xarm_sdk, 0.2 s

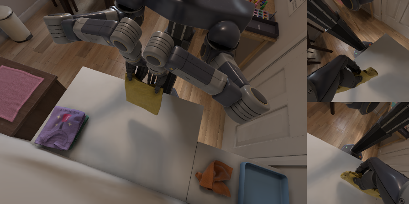R 338 -61 1098, 40 -1 -91, -91 3 -40, 2, tips 15 39 123, 21 56 126, 4 57 125, -13 51 122, -27 52 109. L 338 62 1098, 41 3 -91, 91 8 41, 3, tips 15 -39 124, 21 -56 126, 4 -56 125, -13 -50 122, -28 -52 109. Base. Camera 624 143 1615, -40 -12 -91, -44 89 7
right.set_servo_cartesian([337.8, -61.3, 1098.1, -156.2, 0.1, -91.8])
right.set_gripper_position(18)
right.move_thumb(15.4, 39.5, 123.4)
right.move_index(20.8, 56.5, 125.7)
right.move_middle(4.0, 56.6, 125.0)
right.move_ring(-12.9, 51.1, 122.2)
right.move_little(-27.3, 52.3, 109.3)
left.set_servo_cartesian([338.1, 62.5, 1097.7, 156.0, 0.1, 95.0])
left.set_gripper_position(24)
left.move_thumb(15.2, -38.7, 123.7)
left.move_index(20.8, -56.2, 125.8)
left.move_middle(3.5, -56.5, 125.0)
left.move_ring(-12.9, -50.3, 122.0)
left.move_little(-27.9, -52.2, 109.2)
base.move(0.0, 0.0, 0.0)

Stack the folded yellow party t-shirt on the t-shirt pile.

right.set_servo_cartesian([336.5, -61.0, 1098.7, -156.2, 0.1, -91.8])
right.set_gripper_position(0)
right.move_thumb(16.4, 53.4, 118.3)
right.move_index(20.2, 46.7, 122.2)
right.move_middle(3.8, 52.0, 122.8)
right.move_ring(-12.8, 51.3, 122.1)
right.move_little(-27.2, 52.2, 109.3)
left.set_servo_cartesian([336.8, 62.9, 1098.3, 156.0, 0.0, 95.0])
left.set_gripper_position(0)
left.move_thumb(16.4, -54.4, 117.7)
left.move_index(20.1, -44.9, 121.7)
left.move_middle(3.9, -52.0, 123.1)
left.move_ring(-12.9, -50.1, 121.9)
left.move_little(-27.0, -52.4, 109.2)
base.move(42.6, -36.6, -2.7)
